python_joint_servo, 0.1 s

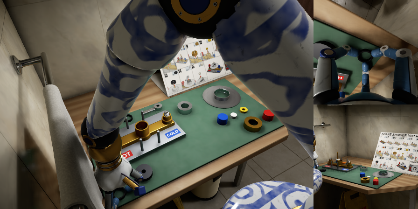R joints -38 40 -1 110 3 29 -48, 410 272 7, 1 2 -100, 13 99 2, 31, tips 0 -25 131, 20 12 131, -20 11 131. Torso joints 526. Camera 76 300 566, 69 -34 -64, -48 -87 -6
arm.servo_j([-0.670, 0.700, -0.022, 1.919, 0.054, 0.500, -0.833])
arm.gripper.move(0.031)
arm.move_thumb(0.000, -0.025, 0.131)
arm.move_index(0.020, 0.012, 0.131)
arm.move_middle(-0.020, 0.011, 0.131)
torso.move(0.526)

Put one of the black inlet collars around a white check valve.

arm.servo_j([-0.670, 0.699, -0.021, 1.919, 0.055, 0.501, -0.833])
arm.gripper.move(0.016)
arm.move_thumb(0.000, -0.022, 0.131)
arm.move_index(0.017, 0.011, 0.129)
arm.move_middle(-0.017, 0.009, 0.130)
